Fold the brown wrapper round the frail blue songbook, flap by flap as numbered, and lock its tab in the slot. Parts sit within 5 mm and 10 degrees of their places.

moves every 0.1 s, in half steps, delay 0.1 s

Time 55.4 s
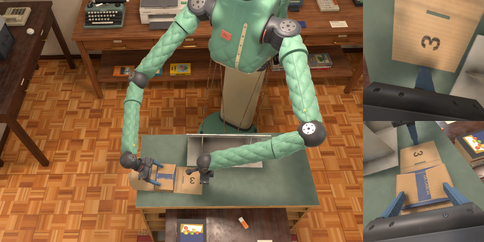C554 R465886440571570493490500401096e433833570 L523894434501600500509500600000e633776437

R502506504 L492478504
L489470504
L486466505
L484460505
L481454505
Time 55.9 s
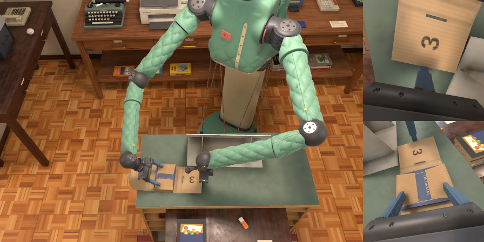C554 R465886440571570492489500401096e432833571 L522889434501600500509500600000e634774436

L477450507
L472448507499500504500
L467448507500500510500
L465450506501500516500e496492499
L468464506502500524500e514504501
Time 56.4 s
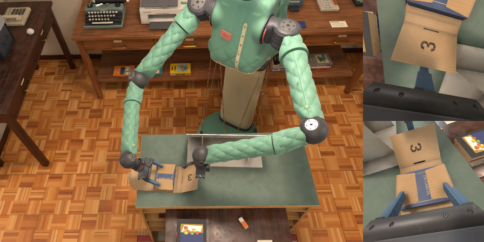C554 R465886440571570492489500401096e433833571 L516877435498600500509500600000e633769436

L474478505504500531500e530520503
L480486503505500536500e544532506
L482490504504500538500e542536507
L482494504502500540500
L479496504504500538500
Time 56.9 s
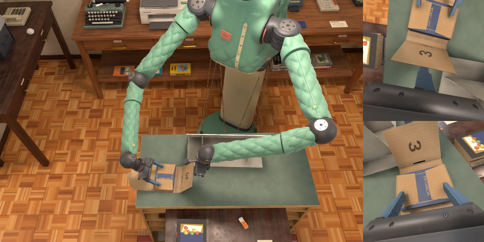C554 R466886439571570492489500401096e433833571 L510872435471596503509500600000e644772437

L474500505504500528500
L465510506502500517500
L461528508
L464544508
L475538506498498499500
